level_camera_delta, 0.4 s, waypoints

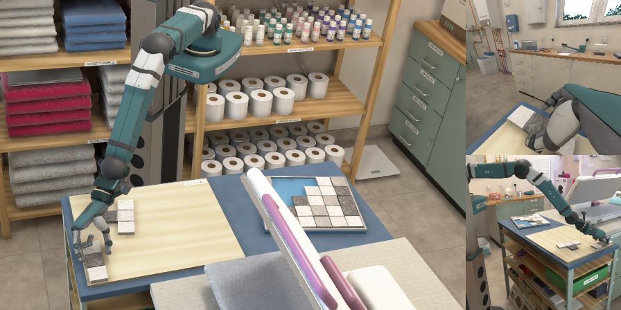R -250 1201 1222, 32 76 -56, -87 0 -49, 37, tips 15 11 124, 16 82 126, 6 44 75. Base. Camera 2099, 6 57 82, 100 -10 0

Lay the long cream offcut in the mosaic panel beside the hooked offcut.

R500516500500500500495t500506500i500495500m500500499 B500500500
